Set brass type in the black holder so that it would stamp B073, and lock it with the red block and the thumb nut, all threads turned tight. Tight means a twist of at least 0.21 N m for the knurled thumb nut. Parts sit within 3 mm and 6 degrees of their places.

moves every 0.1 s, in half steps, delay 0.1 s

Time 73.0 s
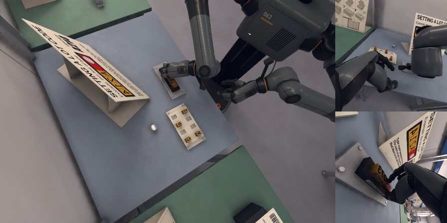C572 R518668351466578552407480469014t516525623i525567625m506544569r487541562e534583402 L575647324448568552559485579017t516477623i526430625m506456575r487460566e699622291

Rm500500504r500499503
Rm500500503r500499502
Rr500500502
R500496500t500497501i500503500
R500484500t501491501i501509500m500500501r500500501
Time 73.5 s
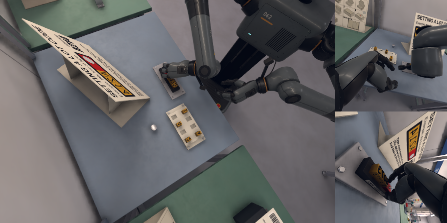C572 R518668351466578552407480469015t516525623i525568625m506544574r487540566e534583402 L575647324448568552559485579017t516477623i526430625m506456575r487460566e699622291

R500468497
R497452480495500497500
R490446459490500493500e510476507
R483462434484500488500
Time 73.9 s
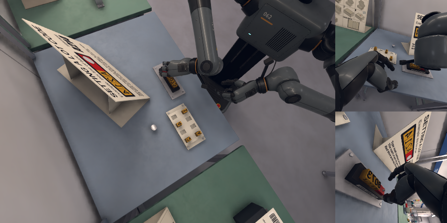C572 R518660348467580550407481469028t517516624i526577625m506544575r487540566e534581404 L575647324448568552559485579017t516477623i526430625m506456575r487460566e699622291

R480486412479500485500
R477498402476500483500
R475502401474498484500
R476500404473498486500
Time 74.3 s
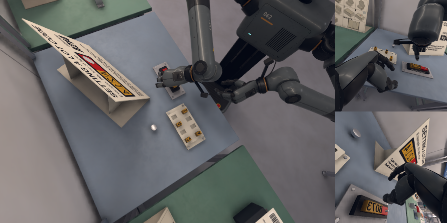C572 R513657326478591536405488472028t517516624i526577625m506544575r487540566e536582398 L575647324448568552559485579017t516477623i526430625m506456575r487460566e699622291

R478500403474498484500
R478502403473500483500
R477502402473500483500
R477502402473498486500
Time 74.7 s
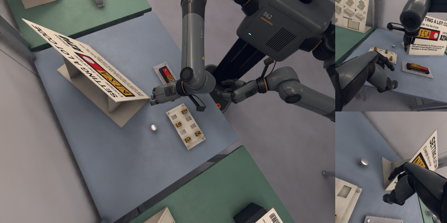C572 R509657305490598518404495474028t517516624i526577625m506544575r487540566e537589389 L575647324448568552559485579017t516477623i526430625m506456575r487460566e699622291

R477504405473498486500
R480516412476500485500
R482528423478500486500
R489538453486498492500
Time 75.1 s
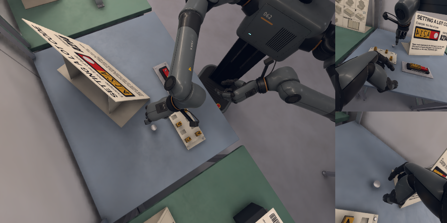C572 R504660286501600502403501474028t517516624i526577625m506544575r487540566e542599379 L576647324448568552559485579017t516477623i526430625m506456575r487460566e699622291

R497536483
R501524498
R502508501497500500500
hold
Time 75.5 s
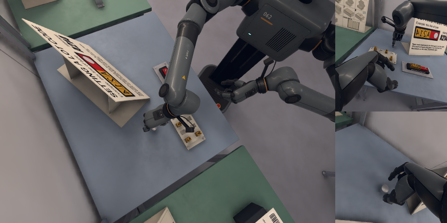C572 R504665283502600499404501474028t517516624i526577625m506544575r487540566e542602377 L575647324448568552559485579017t516477623i526430625m506456575r487460566e699622291

hold
hold
hold
R497514500t500504500i500499500
R494526501t500508499i500495499m500500499
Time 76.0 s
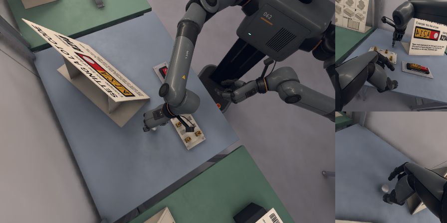C572 R504665283502600499404501474028t517516624i526577625m506544575r487540566e542602377 L575647324448568552559485579017t516477623i526430625m506456575r487460566e699622291

R494532501t500503500i500498500m500500501
R497528500t500504499i500497500m500501500
R500518500t500498500m500500501
Ri500499500
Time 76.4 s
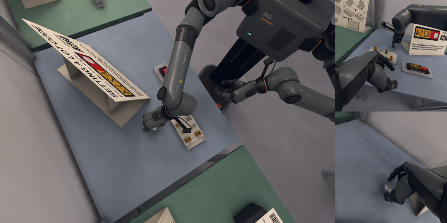C572 R503671283502600499404501474021t517522623i526573625m506544575r487540566e542605377 L575647324448568552559485579017t516477623i526430625m506456575r487460566e699622291

hold
Rt500502500i500498500
Rt499508500i499492500
Rt500512500i499489500
Rt500511500i499488500
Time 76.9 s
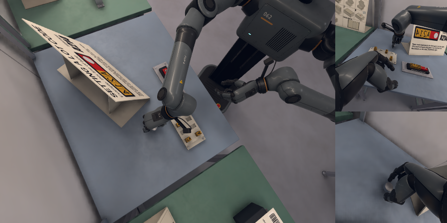C572 R503671283502600499404501474019t517522623i526571625m506544575r487540566e542605377 L575647324448568552559485579017t516477623i526430625m506456575r487460566e699622291

Rt500505500i499494500
Rt501504499i500494498m500500499
Rt502510496i499489495m500499497r500500497
Rt503515495i499485494
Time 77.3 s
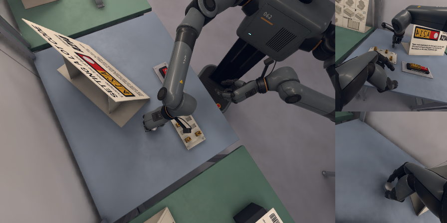C572 R503671283501600499404501474012t516526624i525566626m506544575r487540566e542605377 L576647324448568552559485579017t516477623i526430625m506456575r487460566e699622291

Ri499486495m500500497r500500497
Rt503517496i499485496m500500497r500500497
Ri499485495m500500497r500500497
Rm500500497
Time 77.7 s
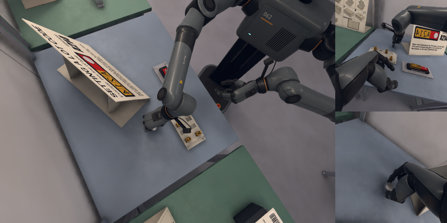C572 R503671283502600499404501474011t516527623i525565625m506543572r487540563e542605377 L575647324448568552559485579017t516477623i526430625m506456575r487460566e699622291

Ri499484495m500500497r500500497
R500496500
R502484501m500500497r500501497
R500466503
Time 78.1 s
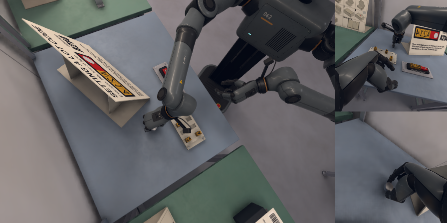C572 R503671283502600499404501474010t515528623i525565625m506543568r487540559e542605377 L575647324448568552559485579017t516477623i526430625m506456575r487460566e699622291

R501438508500498500500m500500497
R504422522500494500500m500501498r500501499
R509442556500486500500
R515474589500478500500
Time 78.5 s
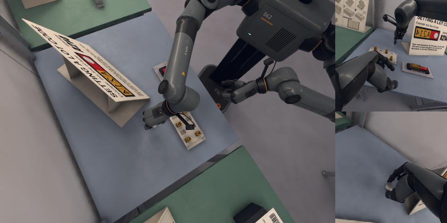C572 R504658287501600499404501470010t515528623i525565625m506544565r487542557e537596385 L576647324448568552559485579017t516477623i526430625m506456575r487460566e699622291

R518492609501474498500
R521498611501472498500
R522498607501472498500
R522496607501472498500e486484623
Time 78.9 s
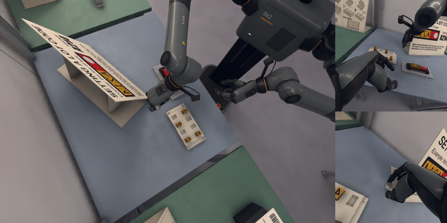C572 R507656306501600498411500455011t515528623i525565625m506544564r487542557e529591406 L575647324448568552559485579017t516477623i526430625m506456575r487460566e699622291

R522496607502472497500e496488623
R522498610502472497500
R521498608501472498500
R520498606501472498500
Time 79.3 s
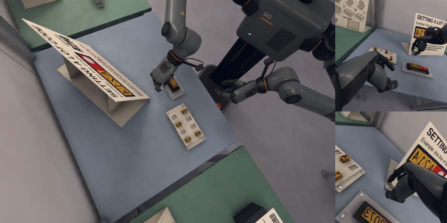C572 R512655329501600498422500438011t515528623i525565625m506544564r487542557e528589432 L575647324448568552559485579017t516477623i526430625m506456575r487460566e699622291

R520502598502474497500
R519506587502478497500
R511516557501484498500
R505524528t505515496m500501499r500501499
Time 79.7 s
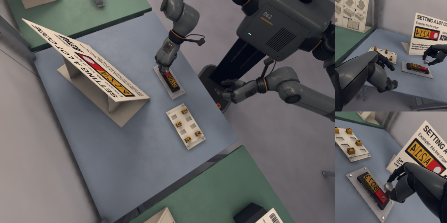C572 R516655351501600499436499423011t515528623i525565625m506544564r487542557e535592459 L575647324448568552559485579017t516477623i526430625m506456575r487460566e699622291

R501518508
R500508500501500498500
hold
hold
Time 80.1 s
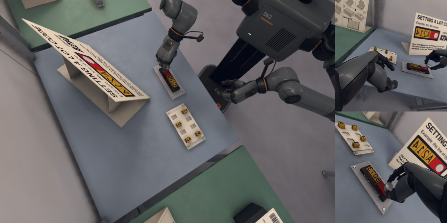C572 R516659353501600499437500422011t516528623i525565625m506545564r486543556e535592459 L575647324448568552559485579017t516477623i526430625m506456575r487460566e699622291

hold
R497500500
R497500500499500502500
R497500500
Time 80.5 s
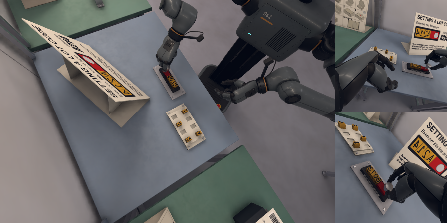C572 R516659353501600499437500422011t516528623i525565625m506545563r486543556e535592459 L575647324448568552559485579017t516477623i526430625m506456575r487460566e699622291

R499500502499500502500
R499504502499500502500
R500508500
R500508500
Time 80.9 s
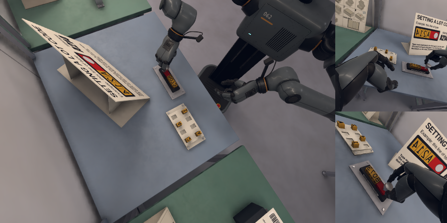C572 R516659353500600498437499422011t516528623i525565625m506545563r486543556e536592460 L575647324448568552559485579017t516477623i526430625m506456575r487460566e699622291

R500508500
R500506500
R500504500
R502502501
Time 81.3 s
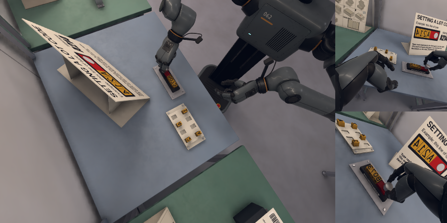C572 R516661353500600498437499422011t517528623i525565625m506545563r486543556e535593459 L575647324448568552559485579017t516477623i526430625m506456575r487460566e699622291

hold
hold
R502500501500530500500
R502500501500562500500
R502498501500588500500
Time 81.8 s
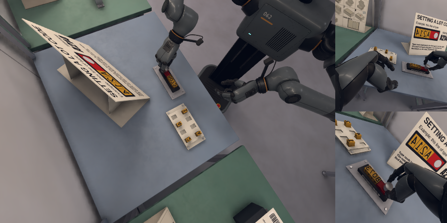C572 R516661353500600498422499437011t516528623i525565625m506545563r486543556e534592456 L575647324448568552559485579017t516477623i526430625m506456575r487460566e699622291

R502496501500606500500e470482415
R502494501499614502500
R501494498500614503500
R501494498500614500500t503515496i499486495e484494388
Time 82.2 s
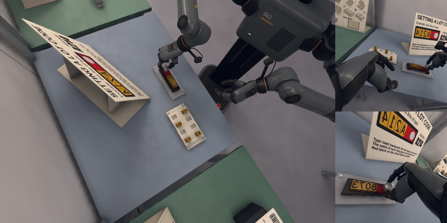C572 R516661354501600498401501512012t516527624i525564625m506545563r486543556e528589437 L575647324448568552559485579017t516477623i526430625m506456575r487460566e699622291

R501494498500614500500t503514496
R501494498499614502500t504514497i499488496
R502494497500614500500e501506420
R502494497500614500500t505517495i499486495e512486428
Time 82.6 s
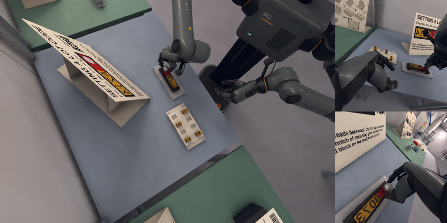C572 R517661354501600498442502582012t515526624i525564625m506545563r486543556e527591418 L575647324448568552559485579017t516477623i526430625m506456575r487460566e699622291

R500494497500614500500e516482440
R498492496500614500500t505516496i499487496
R497494498499614502500
R497494498497614500500t505517496i499485495
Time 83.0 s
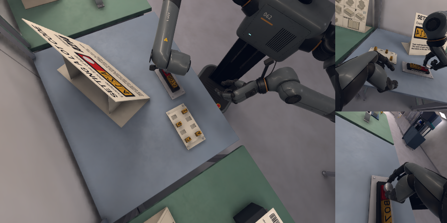C572 R518662353500600498522502598012t515527623i525564625m506545563r486543556e528592409 L576647324448568552559485579017t516477623i526430625m506456575r487460566e699622291

R496494499498614499500t505515496i499485495e490520517
R496496499497614498500i499486495
R496496499497612500500t504510498i499490497
R494496501497598500500t501503499i499497499
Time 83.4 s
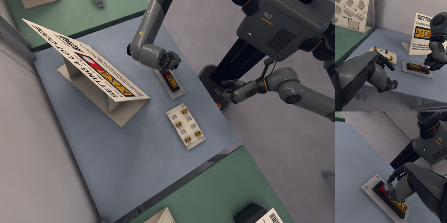C572 R517661352499600499586501550012t515527623i525565625m506545563r486543556e526596415 L576647324448568552559485579017t516477623i526430625m506456575r487460566e699622291

R496496502498574499500t500499500i500501500
R498496503498516499500t500498500i500501500
R500498500498458499500t500498500i500501500e504494474
R502498497500416500500t500498500i500502500
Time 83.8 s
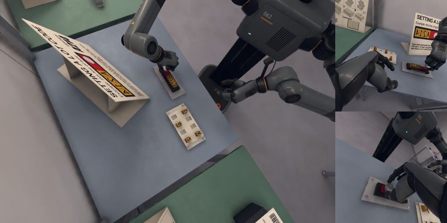C572 R516661353500600498595501530014t515525624i525566625m506545563r486543556e525597420 L575647325448568552559485579017t516477623i526430625m506456575r487460566e699622291

R504498498502396501500t500495500i500505500m500499502r500499502
R502496501502388501500t501496500m500499505r500499505
R500496503502386501500m500500506r500499506
R500496503502388501500t501500500m500500506r500499505e514466488
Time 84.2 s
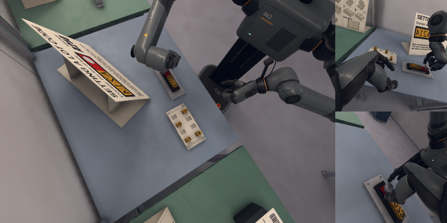C572 R517661353500600498539502592020t516521623i526571625m506544568r487542560e528593409 L575647324448568552559485579017t516477623i526430625m506456575r487460566e699622291

R500498503503388502500t501500500m500500506r500499505
R500498503502386504500m500499505r500499504
R498498503500386503500t501500500r500499504
R498498503502388501500
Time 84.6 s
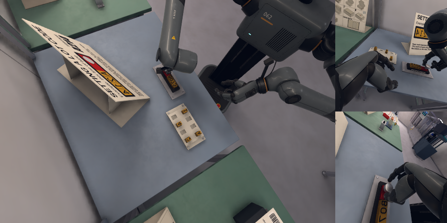C572 R517661353500600498458502591020t517521623i526571625m506544574r487541566e529586413 L576647324448568552559485579017t516477623i526430625m506456575r487460566e699622291

R498500503502388501500m500500501
R498500503502388501500e504482580
R499500502502388501500
R499500502502386501500
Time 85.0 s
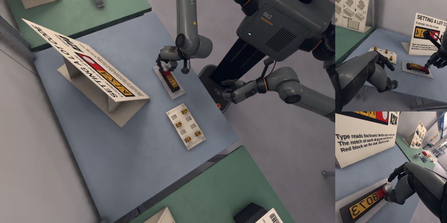C572 R516661354500600498408501540020t517521623i526571625m506544575r487540567e530583425 L575647324448568552559485579017t516477623i526430625m506456575r487460566e699622291

R497500500500386500500t500503500i500496500
R497502500501388498500t500505500i499494500
R499502502500392500500
R500502500500404500500t500504500i500495500
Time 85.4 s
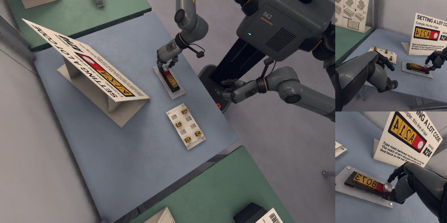C572 R516661354500600499414499449014t517525623i525567625m506544575r487540567e533589452 L575647324448568552559485579017t516477623i526430625m506456575r487460566e699622291

R498500499498428499500t500504500i500498499
R498500499498486499500t500501500i500494499
R499498502498546499500t500507498i499489497m500500498r500500498
R503498500498586499500t501512496i499484495m500500497r500500497e480472442
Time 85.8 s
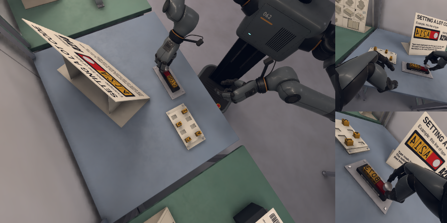C572 R516661354499600499422499437012t516527624i525566625m506544575r487540567e534590456 L575647324448568552559485579017t516477623i526430625m506456575r487460566e699622291

R503498500498606499500t502514496i499483494
R502496501497614500500t503515496i498483494m500500497r500500497
R502496501497616500500i499484495m500500497r500500497e485472383
R501494498500616500500m500500497
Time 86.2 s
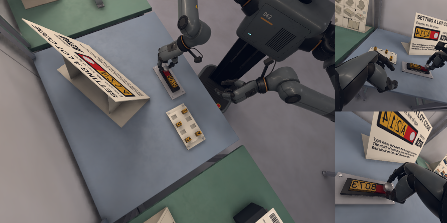C572 R516661354500600497400500501011t515527623i525564625m506544571r487540563e531586442 L575647324448568552559485579017t516477623i526430625m506456575r487460566e699622291

R502494497500616500500t505515496m500500497r500500497
R502494497500616500500
R501494496500616500500m500500497r500500497e500512421
R501494496500614500500
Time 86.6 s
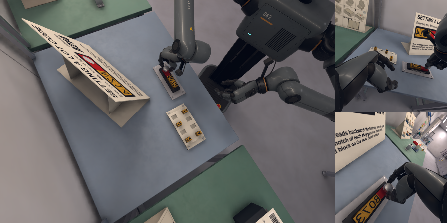C572 R517662354500600498434502575011t514526623i525563625m506544568r487540560e529585420 L575647324448568552559485579017t516477623i526430625m506456575r487460566e699622291

R499494494497614500500t507516496i499486495m500500497r500501498
R498496496497614500500
R498496496498616499500e494528484
R495496497498616499500m500501498r500501499
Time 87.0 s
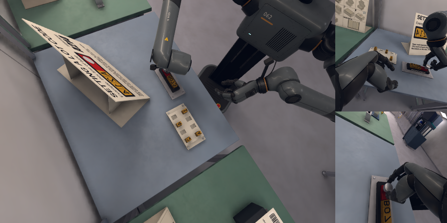C572 R518661353500600498521502598011t514526623i525564625m506544565r487541558e528591409 L576647324448568552559485579017t516477623i526430625m506456575r487460566e699622291

R495496497498616499500
R494498498498616499500
R493498500497612498500t505512497i499489496r500501499e488514548
R494498501497598498500t502504499i500496499r500501500
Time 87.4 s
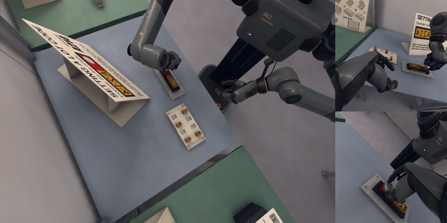C572 R517661352499600499581501559011t515527623i525564625m506545563r487542557e527596412 L576647324448568552559485579017t516477623i526430625m506456575r487460566e699622291

R493498503498580499500t500499500i500501500m500500501r500500501
R495498504498548499500t500498500i500501500r500499501
Rt500498500i500501500
Rt500497500i500501500
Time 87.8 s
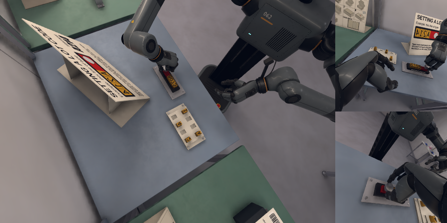C572 R516661352499600498599501516014t514525623i525567625m506545564r487542558e525597422 L575647325448568552559485579017t516477623i526430625m506456575r487460566e699622290

Rt500495500i500506500m500499502r500499501
Rt501497501m500499505r500499505
Rt502498501i500504500m500500506
R501500498i500501500m500500506r500499506
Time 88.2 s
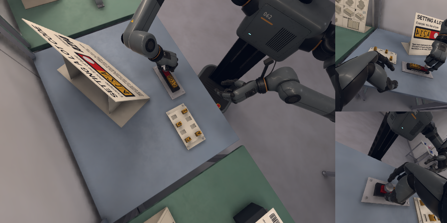C572 R516661352500600498599501515020t515521624i526572625m506544568r487541561e525597422 L575647324448568552559485579017t516477623i526430625m506456575r487460566e699622290

Rm500500506r500500505
Ri500499500
Rm500500503r500500502
hold
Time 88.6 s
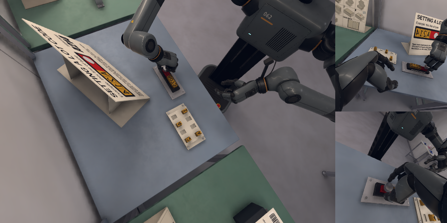C572 R516661352500600498599501515020t516521624i526571625m506544574r487540566e525597422 L575647324448568552559485579017t516477623i526430625m506456575r487460566e699622291

hold
R501498498500470500500
R501498498502438501500
R504498498502412501500e509490443
R503498500502396501500
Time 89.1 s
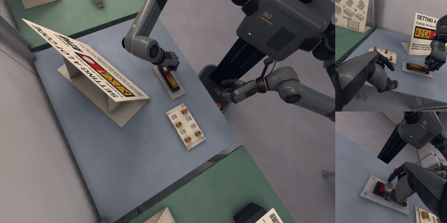C572 R517661352500600498590501543020t516521624i526571625m506544575r487540566e525597417 L575647324448568552559485579017t516477623i526430625m506456575r487460566e699622291

R502498501502388501500
R502498504503386502500
R499498504503386502500
R499498504502388501500e511464505
